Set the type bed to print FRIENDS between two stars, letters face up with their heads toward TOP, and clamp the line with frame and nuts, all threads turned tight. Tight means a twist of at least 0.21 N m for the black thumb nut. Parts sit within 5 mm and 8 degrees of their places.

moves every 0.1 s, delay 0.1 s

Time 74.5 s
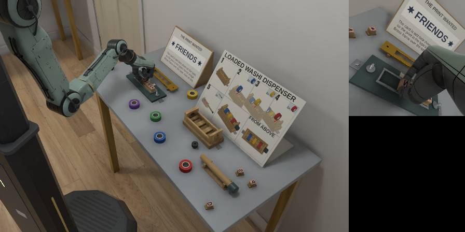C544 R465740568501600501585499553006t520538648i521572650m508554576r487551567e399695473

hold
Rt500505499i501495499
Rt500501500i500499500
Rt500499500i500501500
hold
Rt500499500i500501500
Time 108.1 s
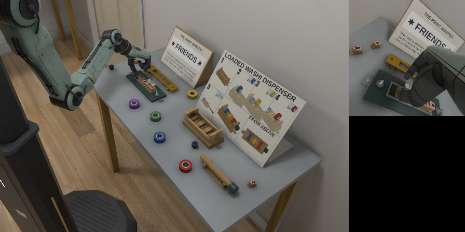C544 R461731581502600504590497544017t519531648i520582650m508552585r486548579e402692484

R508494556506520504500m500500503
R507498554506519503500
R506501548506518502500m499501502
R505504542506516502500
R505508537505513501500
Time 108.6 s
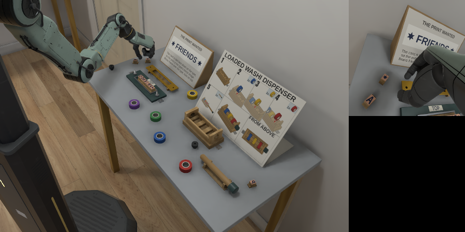C544 R466731609499599515600500510018t519531648i520582650m508552589r486548580e409679512

R503512527504510500500m500500501
R502513516503506500500
R501510506
hold
R500501499
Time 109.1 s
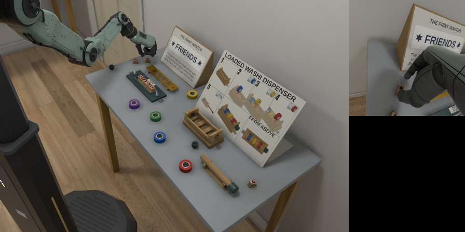C544 R467735617500598518600500500018t519531648i520582650m508552589r486548580e411673521

hold
hold
hold
R500504500
R500509500
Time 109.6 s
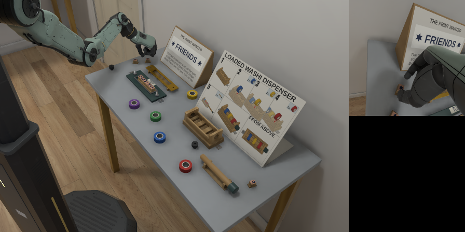C544 R467737617500598519600500500018t519531648i520582650m508552589r486548580e411673521

R500513500501501500500
R500514500i500498500
R500512500500500500500
R500508499t500504500i500495499m500500499r500500499
Rt500502501i500499500m500501500r500501500
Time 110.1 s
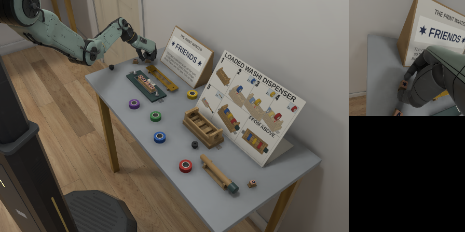C544 R467743617500598519600500500016t519531648i521580650m508552589r486548579e411672521

Rt500501500i500497500
Rt501504499i501494499m500500498r500500498
R500500500t500502500i500498500m500500501r500500501
Rt500503500i500497500
Rt500502501i500498501
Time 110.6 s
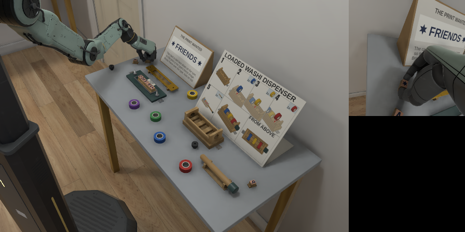C544 R467743617500598519600500500010t520535648i521576650m508553589r486549580e411672521

Rt500503500i500496500
Rt499504500i500496500
Rt499500500i500499500
Rt500504499i500496499m500500499r500500499
Rt501508498i501492498m500499496r500500496
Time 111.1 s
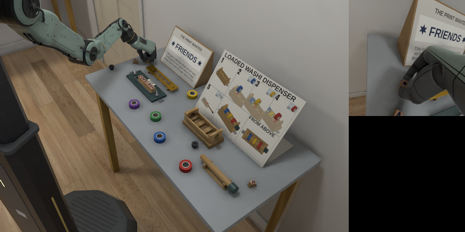C544 R467743617500598519600500500007t519537649i521573650m508553590r486549580e411672521

Rt502511497i502490497
Rt501510497m500500496r500500496
Rt501511497i501490497m500500496r500500497
Ri501490497m500500496r500500497
Rm500500496r500500497
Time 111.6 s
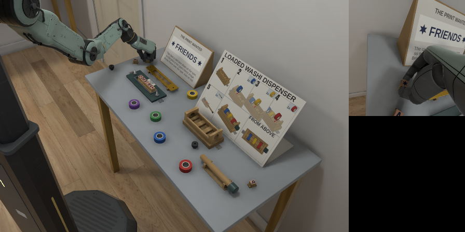C544 R467743617500598519600500500005t520538648i521572650m508552583r486549574e411672521

Rm500500496r500501497
R500498500
R500490499m500500496r500501497
R501480497500499500500
R505475489500496500500m500501497r500501497
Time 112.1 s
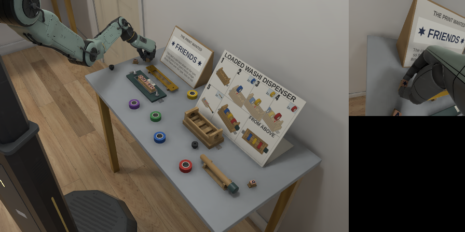C544 R467738617500598519600500500005t520538648i521572650m508553577r486550570e411673520

R508476480500493500500
R508482471500490500500
R507488465500488500500
R502494460500486500500
R496498456500483500500
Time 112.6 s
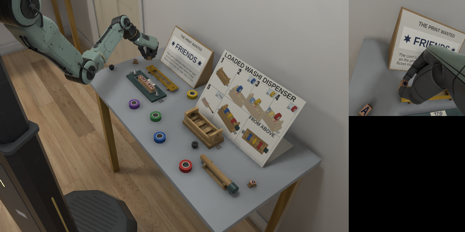C544 R470729600497598519598499520006t520538648i521572650m508554576r486551568e409685501

R488501454500482500500
R479504455500482500500
R476508462500484500500
R480512474500489500500
R487515487500494500500
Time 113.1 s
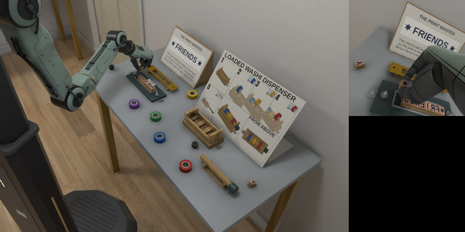C544 R459732579492598518588498548006t519538648i521572650m508554576r486551568e401694476

R494518495
R498515499499499501500
R500506500
hold
hold
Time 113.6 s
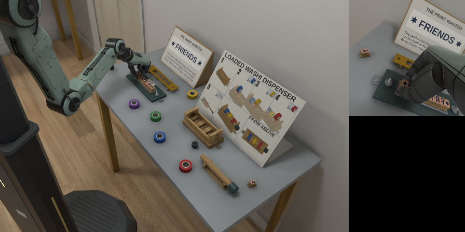C544 R458737578491598517587499550006t519538648i521572650m508554576r486551568e399695474

hold
R500501499
R501501498501501501500
R501503498
R501505499500500500500
R501505499
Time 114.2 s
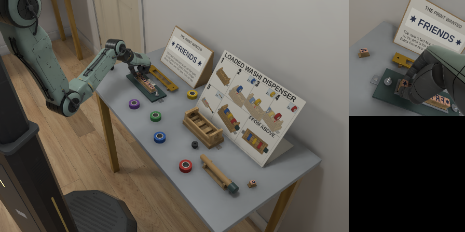C544 R458739577491598518587500549006t519538648i521572650m508554576r486551568e399695473

R500504500
hold
hold
hold
Rt501505499i501495499
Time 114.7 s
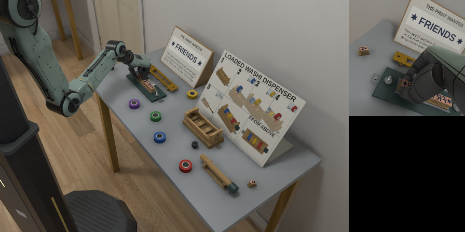C544 R458740577491598518587499549005t519538648i521572650m508554576r486551568e399695473

Rt501500500i500499500
Rt500499500i500501500
hold
Rt500499500i500501500
Rt500499500
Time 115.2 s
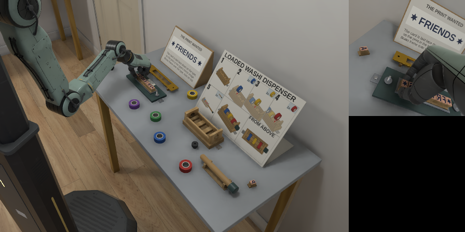C544 R458740577491598518587499549009t520536649i521574651m508554576r486551568e399695473

Rt500495500i499505500m500500501r500500501
Ri499506499m500498504r500498506
Rm500499508r500499506
Rt500499500m500500506r500499507
R501495500m500500503r500499506
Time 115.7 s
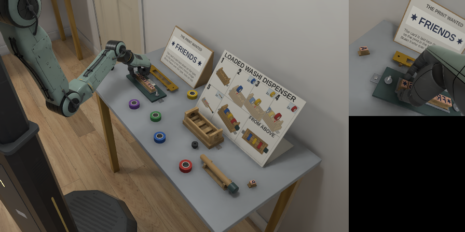C544 R458740577491598518587499549015t519532649i520581650m508552583r486549574e399695473

R501485500m500500503r500499505
R506478501499500499500t500496500i499504500
R516477501497499498500t500493500i499507500m500500503
R531482502494498497500t500490500i499510500m500500503r500500501
R545491504492497496500t500490500i500509500
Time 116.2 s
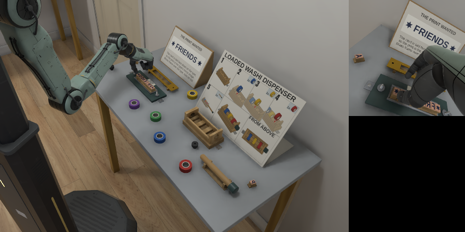C544 R466730577493599513586499551026t519525649i519588650m508552587r486548579e403693478

R550500505491497495500m500500503
R545509503492497495500m500501502
R533514502494498496500
R517517501497499497500
R506514500
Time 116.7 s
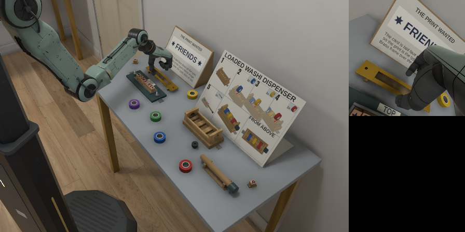C544 R487735578499600500584501555035t519518649i520593650m508553590r486548580e414689489

hold
hold
hold
hold
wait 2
R500501501
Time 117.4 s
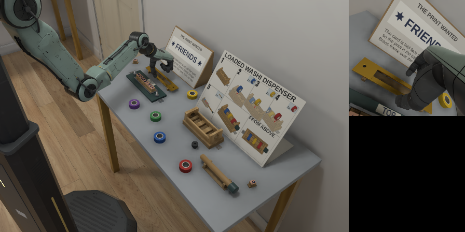C544 R487737578500600500584500555036t519518649i520593650m508553590r486548580e413689488

hold
R500500500
hold
hold
R500504499
R500508499
